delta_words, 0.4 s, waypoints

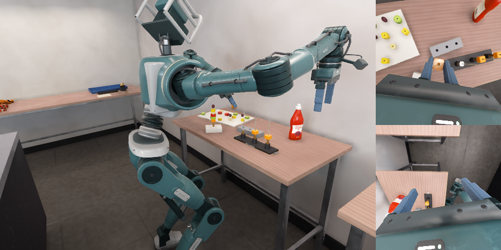R 445 211 723, 0 100 0, -69 0 -72, 110. L 250 342 1248, 50 86 6, 11 0 -99, 25. Base. Camera 518, -2 34 94, 100 6 0

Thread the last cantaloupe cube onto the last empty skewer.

R right 0 L right 1 up 13 near 67 ccw 17 close 1 B500500500
